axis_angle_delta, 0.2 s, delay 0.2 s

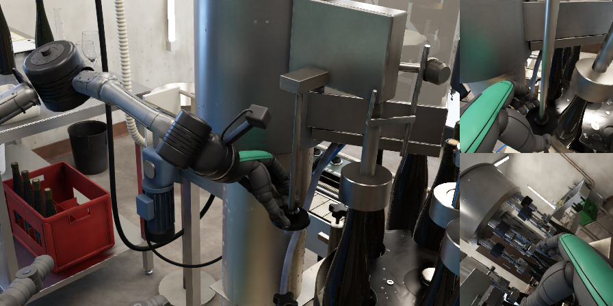R 454 -207 1392, 49 87 6, 87 -49 5, 96, tips 15 -12 123, 21 106 124, 4 106 125, -13 107 122, -28 104 102. L 635 208 1210, 58 -14 -80, -24 -97 0, 51, tips 16 -13 125, 21 -77 126, 4 -81 126, -12 -77 122, -27 -81 109. Camera 563 -543 1680, -2 89 -45, 100 3 1

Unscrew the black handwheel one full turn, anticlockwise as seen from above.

right position: 0.1 -0.1 -0.1; rotation: 0.36 0.76 -0.54 0.1
left position: 0.3 -0.1 -0.5; rotation: 0.05 0.33 -0.94 0.9; gripper: 3.8; thumb: -0.2 -0.3 -0.1; index: 0.0 -0.5 0.0; middle: 0.0 0.1 0.0; ring: 0.0 -0.1 0.0; little: 0.0 0.1 0.0
